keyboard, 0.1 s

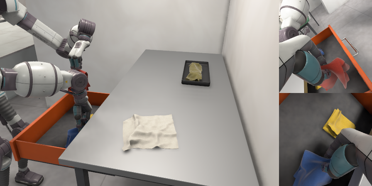R -284 648 919, -3 83 -55, 25 54 80, 0, tips 22 50 151, 25 70 153, 9 56 79. L -345 456 1202, 0 100 -1, 23 1 97, 0, tips 23 -49 151, 25 -70 153, 9 -56 78. Base. Camera 1435, 0 44 90, 100 0 0

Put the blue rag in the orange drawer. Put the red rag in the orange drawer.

R> d2 f3 w4
